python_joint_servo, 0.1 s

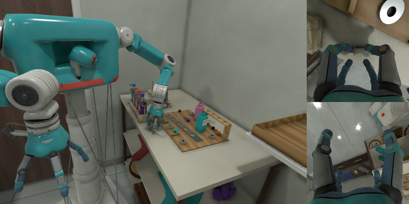R joints 68 46 -69 92 -100 86 148, 485 -202 214, 0 0 -100, 0 100 0, 126, tips 0 -73 123, 72 0 123, 0 72 123, -72 0 123. L joints 17 63 -54 118 56 -79 -77, 259 330 44, -13 -1 -99, 64 76 -10, 42, tips 0 27 123, 28 0 123, 0 -27 123, -27 0 123. Torso joints 582. Base. Camera 867 -232 542, -68 62 -40, 66 75 4
right.servo_j([1.185, 0.806, -1.198, 1.602, -1.747, 1.495, 2.582])
right.gripper.move(0.126)
right.move_thumb(0.000, -0.073, 0.123)
right.move_index(0.072, 0.000, 0.123)
right.move_middle(0.000, 0.072, 0.123)
right.move_ring(-0.072, 0.000, 0.123)
left.servo_j([0.297, 1.091, -0.935, 2.057, 0.983, -1.371, -1.346])
left.gripper.move(0.042)
left.move_thumb(0.000, 0.027, 0.123)
left.move_index(0.028, 0.000, 0.123)
left.move_middle(0.000, -0.027, 0.123)
left.move_ring(-0.027, 0.000, 0.123)
torso.move(0.582)
base.move(0.000, 0.000, 0.000)

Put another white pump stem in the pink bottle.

right.servo_j([1.185, 0.805, -1.198, 1.600, -1.747, 1.495, 2.581])
left.servo_j([0.263, 1.124, -0.931, 2.129, 0.939, -1.358, -1.304])
left.move_middle(0.000, -0.028, 0.123)
left.move_ring(-0.028, 0.000, 0.122)
